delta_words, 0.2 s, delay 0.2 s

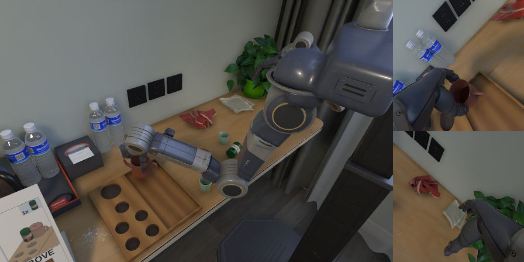R 342 489 1035, 0 100 0, -72 0 69, 96, tips 15 -12 123, 21 106 124, 4 106 125, -13 107 122, -28 104 102. L -179 631 624, 0 100 0, 48 0 -88, 60, tips 15 -10 125, 24 -85 125, 6 -84 125, -10 -43 56, -22 -42 51. Base. Camera 1472, 3 61 79, 100 -4 0

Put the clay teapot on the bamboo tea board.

L left 40 up 1 near 30 ccw 17 close 15t501477497i499513499m500511498r500500500l500500500 B500500500
